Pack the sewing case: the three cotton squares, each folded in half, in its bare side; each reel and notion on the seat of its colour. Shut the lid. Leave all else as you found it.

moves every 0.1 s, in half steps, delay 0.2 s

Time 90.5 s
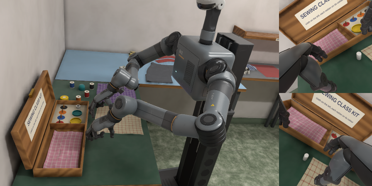C529 R472682506513598487401512489075t516501623i528592625m506592625r487541566e509644602 L477682465509598517599489512074t517499624i528408625m506408624r487460567e573616411

R478498443498500499500 L477498448
R480500457 L480500460
R481500468 L482502471
R484504478 L483504482
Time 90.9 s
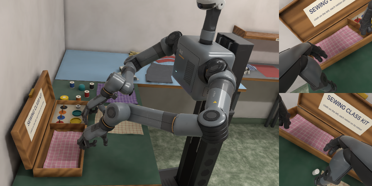C529 R467682492514598487401513488075t516501623i528592625m506592625r487541566e506643590 L472682452510598517598487512074t517499624i528408625m506408624r487460567e573613411

R485510486 L486510489
R487520490 L488520493
R489528492 L489528494
R490530493 L491532496
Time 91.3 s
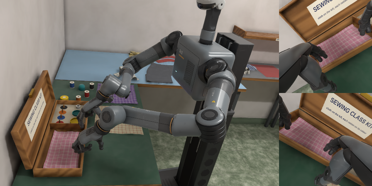C529 R463684488514598486401512489075t516501623i528592625m506592625r487541566e505643585 L468684448510598517599488512074t517499624i528408625m506408624r487460567e570614412

R494530495 L494530498
R498528499 L497526498
R500526500e502502501 L500524500
R500524500 L500524500
